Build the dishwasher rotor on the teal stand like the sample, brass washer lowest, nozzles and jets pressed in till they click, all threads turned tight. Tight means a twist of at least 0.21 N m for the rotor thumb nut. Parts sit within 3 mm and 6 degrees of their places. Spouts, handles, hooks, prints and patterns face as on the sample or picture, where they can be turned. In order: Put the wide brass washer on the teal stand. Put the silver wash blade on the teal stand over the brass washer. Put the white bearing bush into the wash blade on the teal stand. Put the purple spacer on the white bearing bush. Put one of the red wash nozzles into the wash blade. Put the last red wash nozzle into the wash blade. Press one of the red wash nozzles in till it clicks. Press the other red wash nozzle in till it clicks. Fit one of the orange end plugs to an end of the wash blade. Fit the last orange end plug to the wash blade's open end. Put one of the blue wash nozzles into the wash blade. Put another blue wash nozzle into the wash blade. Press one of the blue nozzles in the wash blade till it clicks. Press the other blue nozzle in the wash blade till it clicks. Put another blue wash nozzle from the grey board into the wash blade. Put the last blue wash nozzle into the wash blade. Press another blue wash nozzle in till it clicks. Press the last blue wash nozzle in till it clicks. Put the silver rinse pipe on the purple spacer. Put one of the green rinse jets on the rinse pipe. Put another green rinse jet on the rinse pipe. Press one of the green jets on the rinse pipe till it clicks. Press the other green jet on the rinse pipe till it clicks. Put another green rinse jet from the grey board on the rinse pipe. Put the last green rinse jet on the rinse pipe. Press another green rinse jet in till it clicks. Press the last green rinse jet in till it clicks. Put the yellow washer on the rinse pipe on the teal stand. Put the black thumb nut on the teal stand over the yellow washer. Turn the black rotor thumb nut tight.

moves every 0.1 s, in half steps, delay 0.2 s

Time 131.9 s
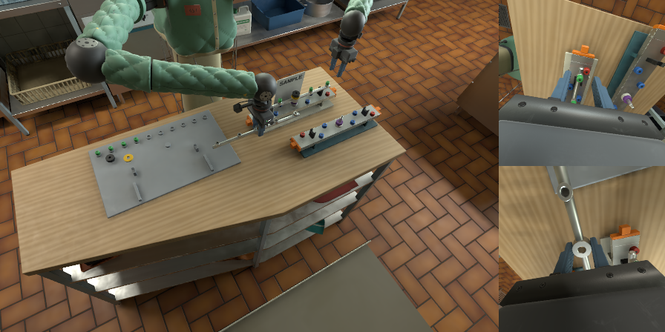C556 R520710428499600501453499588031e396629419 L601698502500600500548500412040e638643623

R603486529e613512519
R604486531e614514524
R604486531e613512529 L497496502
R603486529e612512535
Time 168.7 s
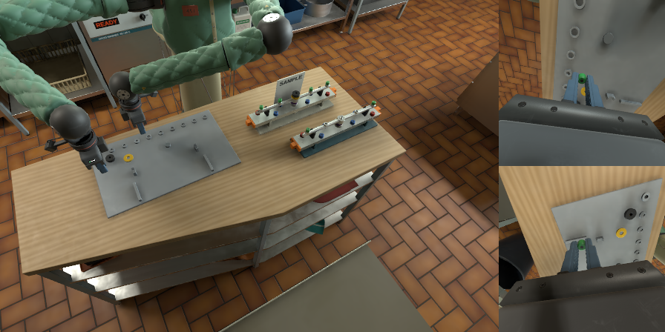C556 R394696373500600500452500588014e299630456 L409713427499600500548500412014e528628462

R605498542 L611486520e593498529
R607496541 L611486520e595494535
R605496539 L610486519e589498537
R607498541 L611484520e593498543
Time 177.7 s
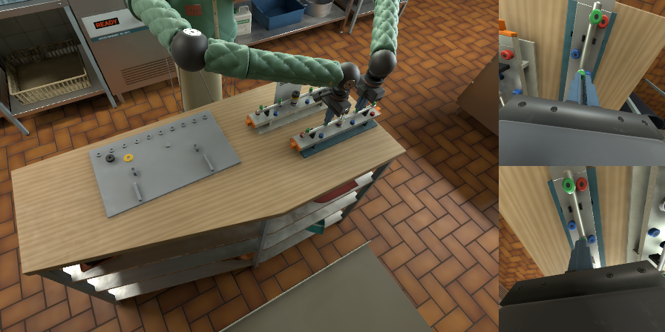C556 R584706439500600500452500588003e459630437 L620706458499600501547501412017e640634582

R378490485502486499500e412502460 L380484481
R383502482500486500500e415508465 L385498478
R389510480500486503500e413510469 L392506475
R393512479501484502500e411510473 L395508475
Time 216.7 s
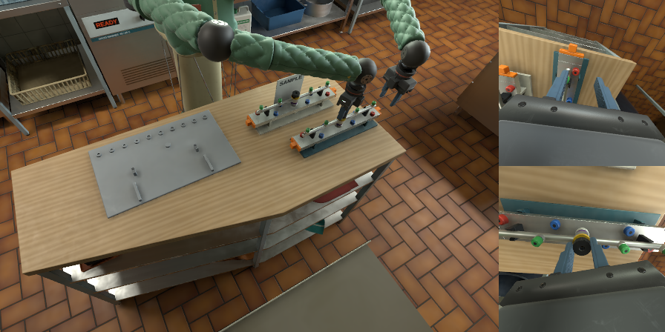C556 R602709450500600500576500565030e477629450 L650702466500600500548500412049e641636593

R499496498499608498500
R499496498499610498500e523498518
R499496498499608498500
R499496498499606498500e524498520
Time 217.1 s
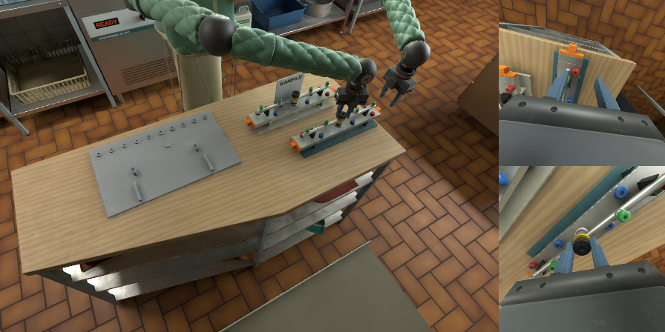C556 R603709450500600501600500493030e478625451 L650702466500600500548500412049e641636593

R499496498500610500500
R499496498500604500500e524498522
R499496498500588500500
R497496500498562501500
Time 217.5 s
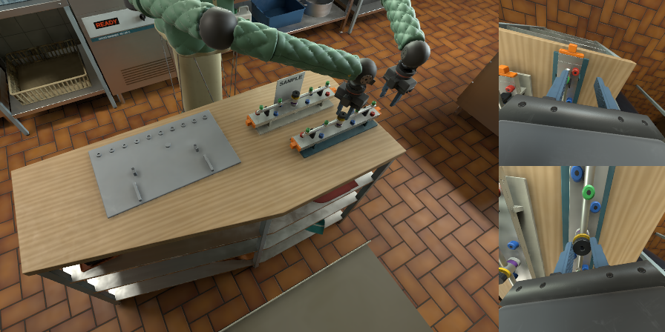C556 R603710450500600501566500425030e479621453 L650702466500600500548500412049e641636593

R497496500500536500500
hold
hold
R497496500500500500513
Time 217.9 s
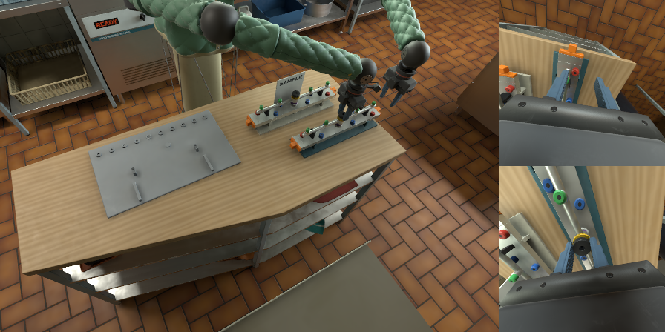C556 R603710450500600500533500405030e480618454 L650702466500600500548500412049e641636593

hold
hold
hold
R497496502500494500500
R497496502499456498500e516528505
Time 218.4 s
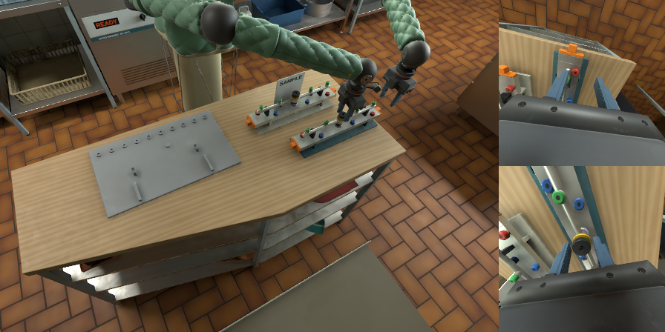C556 R603709450500600500532500405043e480618454 L650702466500600500548500412049e641636593

R496496501499416498500
R496498501500398500500e513542501
R497498500500394500500
R498496501500392500500
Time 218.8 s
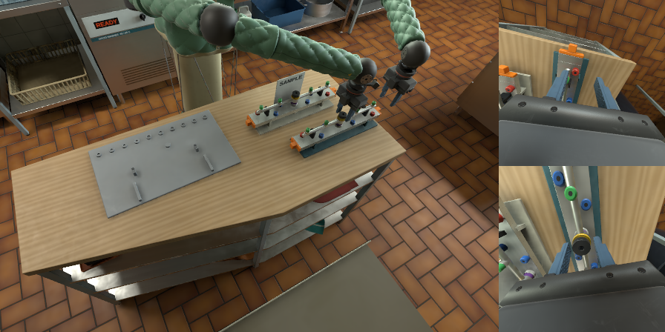C556 R603709450501600500560500420043e479619453 L650702466500600500548500412049e641636593

R496498501500392500500e514544502
R496496501499396498500
R497494502499392498500e516534505
R497498502498394501500
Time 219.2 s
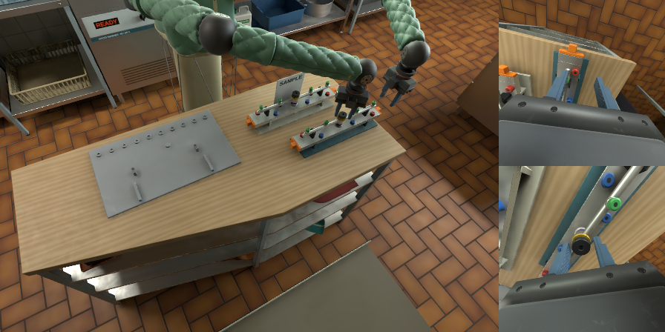C556 R603710450500600500599500485043e478624451 L650702466500600500548500412049e641636593

R498496501498394501500e517534510
R498498501500394500500
R497496502500394500500e516532508
R497498502500394500500
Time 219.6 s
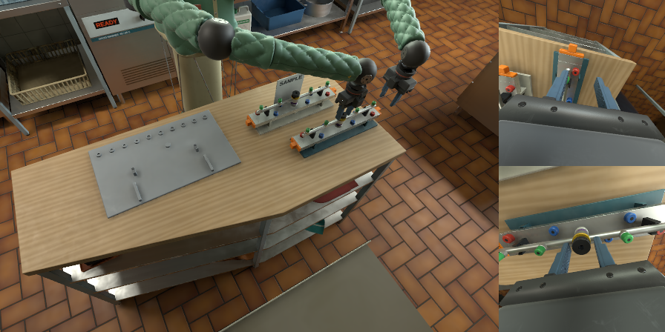C556 R603709450500600500580500561043e477628450 L650702466500600500548500412049e641636593

R497494500499394498500e516530508
R496498501500394500500
R497496502500394500500e518528511
R497498502500392500500
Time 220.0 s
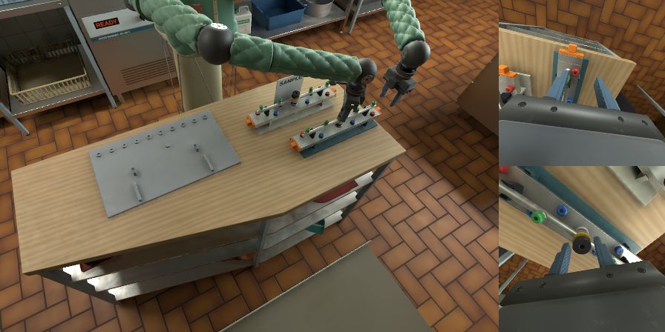C556 R603709450500600500513500599043e476631449 L650702466500600500548500412049e641636593

R497496500499392498500
R496498501499394498500e516530508
R496496501498394501500
R497496502498394501500e521522515
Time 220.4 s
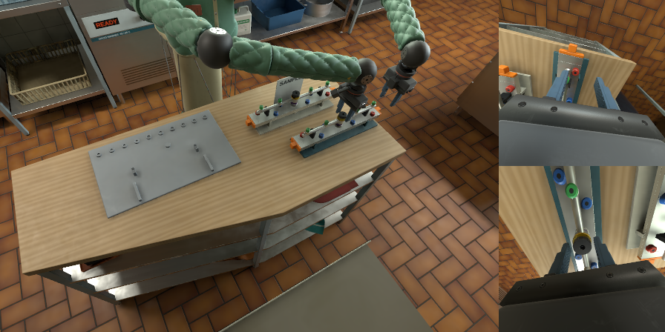C556 R603709450500600500439500579043e476635448 L650702466500600500548500412049e641636593

R498498504500394500500
R498496501499396498500e515522511
R497496500500392500500
R496494501500394500500e519520513
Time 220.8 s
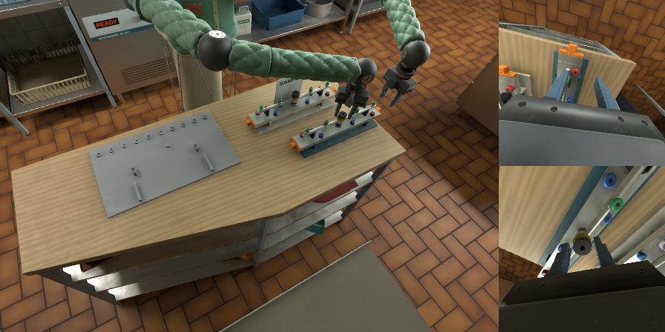C556 R603709450500600500401500513043e476637448 L650702466500600500548500412049e641635593

R497498502500392500500
R497496502499394498500e515520511
R497496502500398500500
R498496501500416500500e518520514
